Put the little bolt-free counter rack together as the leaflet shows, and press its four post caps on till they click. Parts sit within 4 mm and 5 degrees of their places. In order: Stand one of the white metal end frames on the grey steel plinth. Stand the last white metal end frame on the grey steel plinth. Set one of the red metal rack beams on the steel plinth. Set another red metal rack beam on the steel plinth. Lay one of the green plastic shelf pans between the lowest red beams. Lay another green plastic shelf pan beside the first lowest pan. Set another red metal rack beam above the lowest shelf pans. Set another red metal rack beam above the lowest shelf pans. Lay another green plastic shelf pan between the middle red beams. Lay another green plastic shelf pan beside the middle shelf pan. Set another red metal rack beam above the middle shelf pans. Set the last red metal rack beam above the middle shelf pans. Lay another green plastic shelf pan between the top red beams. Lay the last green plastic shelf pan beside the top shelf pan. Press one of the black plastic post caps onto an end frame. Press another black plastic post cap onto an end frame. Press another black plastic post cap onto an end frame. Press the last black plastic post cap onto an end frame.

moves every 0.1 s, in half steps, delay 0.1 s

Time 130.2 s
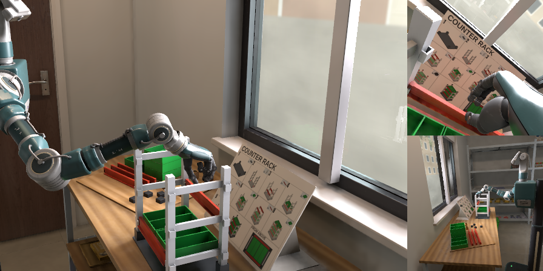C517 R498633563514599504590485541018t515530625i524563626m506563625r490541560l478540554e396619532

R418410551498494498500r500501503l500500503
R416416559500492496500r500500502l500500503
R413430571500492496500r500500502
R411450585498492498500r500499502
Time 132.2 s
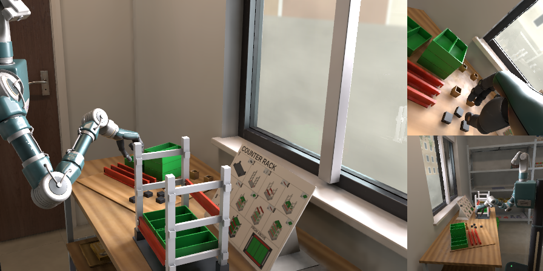C517 R433655655526596505573477565019t515530625i524563626m506563625r490541566l478539559e386649562

R446568602500494496500e474530567
R446566600500494496500
R449564596498492496500
R453560590498492496500
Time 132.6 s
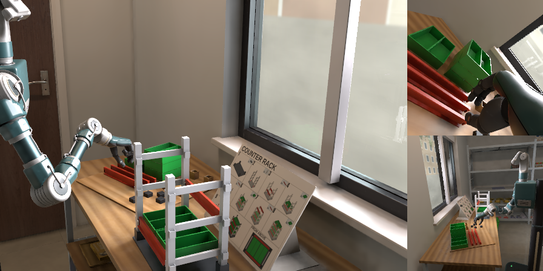C517 R423669676529596506569475568019t515530625i524563626m506563625r490541566l478539559e381656577

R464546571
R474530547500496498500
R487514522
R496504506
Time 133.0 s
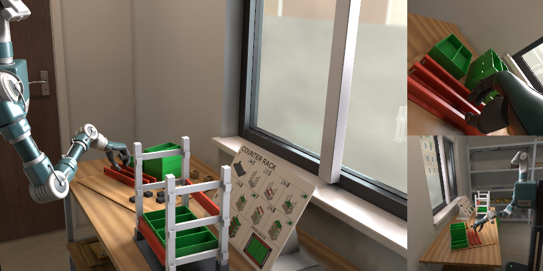C517 R416677689530595506566474571019t515530625i524563626m506563625r490541566l478539559e375658588

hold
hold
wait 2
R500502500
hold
